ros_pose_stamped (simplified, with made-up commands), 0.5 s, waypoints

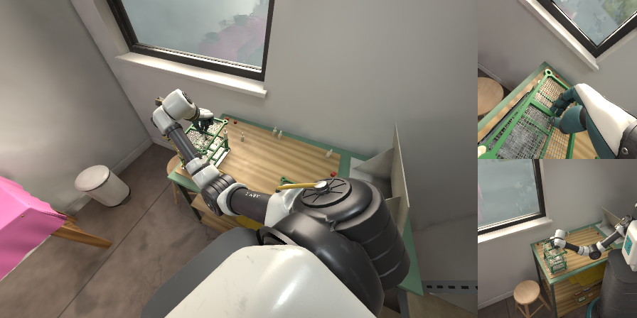R 572 -278 222, 0 0 -100, 47 -88 0, 6, tips 16 36 125, 24 57 126, 6 57 125, -10 42 57, -22 42 52. Base. Head -40 52. Camera 54 -51 705, 47 -40 -79, -64 -77 1
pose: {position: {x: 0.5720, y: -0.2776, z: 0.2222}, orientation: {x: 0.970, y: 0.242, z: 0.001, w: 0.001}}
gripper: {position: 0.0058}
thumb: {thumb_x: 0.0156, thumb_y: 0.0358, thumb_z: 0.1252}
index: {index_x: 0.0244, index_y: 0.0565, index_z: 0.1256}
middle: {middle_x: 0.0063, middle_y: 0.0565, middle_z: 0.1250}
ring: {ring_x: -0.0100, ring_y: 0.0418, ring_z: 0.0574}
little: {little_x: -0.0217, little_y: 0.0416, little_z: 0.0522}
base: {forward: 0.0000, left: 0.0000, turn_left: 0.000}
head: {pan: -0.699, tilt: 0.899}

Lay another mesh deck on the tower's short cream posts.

pose: {position: {x: 0.5755, y: -0.2683, z: 0.2069}, orientation: {x: 0.980, y: 0.197, z: -0.001, w: 0.000}}
gripper: {position: 0.0000}
thumb: {thumb_x: 0.0161, thumb_y: 0.0466, thumb_z: 0.1222}
index: {index_x: 0.0231, index_y: 0.0510, index_z: 0.1241}
middle: {middle_x: 0.0060, middle_y: 0.0519, middle_z: 0.1228}
ring: {ring_x: -0.0101, ring_y: 0.0420, ring_z: 0.0573}
little: {little_x: -0.0213, little_y: 0.0416, little_z: 0.0521}
base: {forward: -0.0001, left: 0.0000, turn_left: 0.000}
